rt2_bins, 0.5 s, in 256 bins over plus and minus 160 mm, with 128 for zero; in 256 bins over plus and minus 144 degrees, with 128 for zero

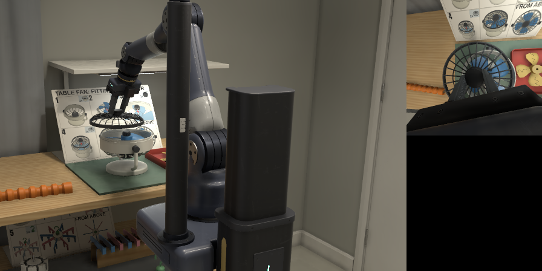R 620 66 1077, 40 14 -91, 32 -95 -1, 38. Base. Camera -1064 634 1416, 85 -46 -24, -47 -88 3

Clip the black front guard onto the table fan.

0 126 103 114 128 128 126 255 128 128 128
